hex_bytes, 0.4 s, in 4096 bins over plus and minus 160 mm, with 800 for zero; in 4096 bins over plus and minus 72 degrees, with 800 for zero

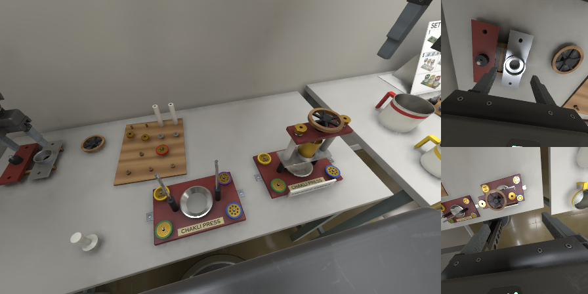R 339 127 327, 0 100 0, 97 0 24, 110. L -626 441 367, 0 100 0, 97 0 23, 72. Base. Camera 536, 0 78 63, 100 0 0

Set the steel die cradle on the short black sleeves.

8008008008008008000007F780DA648008007F258E800800800
